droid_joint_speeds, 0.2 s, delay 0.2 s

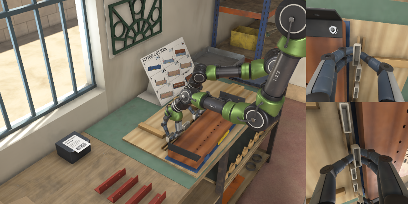R joints -22 20 60 -10 -58 -155, 552 -31 78, -27 0 -96, -96 -1 27, 11, tips 0 -15 144, 12 13 146, -12 13 146. L joints -9 4 80 -21 -47 -166, 550 203 81, 0 20 -98, 100 0 0, 10, tips 0 13 144, 12 -14 146, -12 -14 147. Torso joints 807. Base. Camera -137 1187 1033, 53 -66 -54, -79 -62 -2

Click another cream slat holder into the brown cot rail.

[-0.18, -0.50, 0.76, 0.05, -0.36, 0.02, 1.00, 0.000, 0.000, 0.000, 0.000, 0.000, 0.000, 0.000, 0.000, 0.000, -0.26, -0.51, 0.62, -0.15, -0.34, 0.32, 1.00, 0.000, 0.000, 0.000, 0.000, 0.000, 0.000, 0.000, 0.000, 0.000, 0.000, 0.002, -0.001, 0.00]
